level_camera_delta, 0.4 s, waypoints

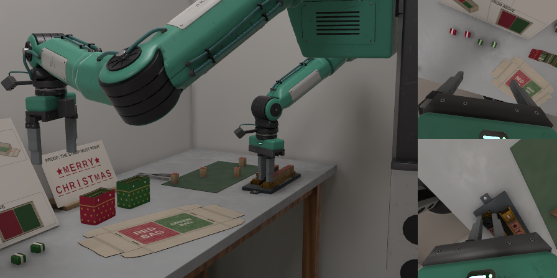R 168 442 1680, 0 100 1, -57 0 82, 23. L -320 252 1168, 0 100 0, 35 0 94, 110. Base. Camera 486, 0 19 98, 100 1 0

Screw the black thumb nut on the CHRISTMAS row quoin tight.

R500500500500489500515 L500500499500500500500 B500500500
